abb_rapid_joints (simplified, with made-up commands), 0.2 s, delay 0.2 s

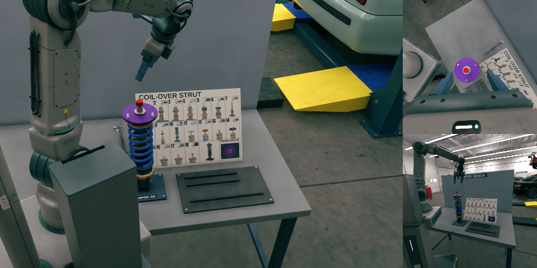R joints 64 4 -13 107 23 80 59, 229 -334 499, 32 26 -91, 62 -78 0, 80. Torso joints 589. Base. Camera -647 177 1053, 60 -51 -62, -61 -79 6
MoveAbsJ [63.5,4.1,-13.1,107.5,23.0,80.4,58.6], v10, fine, tool0;
g_MoveTo 80.1;
Set_torso [589.2];
Set_base [0.0,0.0,0.0];

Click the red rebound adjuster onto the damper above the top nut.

MoveAbsJ [58.5,1.3,-9.8,104.2,13.3,78.9,70.1], v100, fine, tool0;
Set_base [0.0,-0.1,0.0];
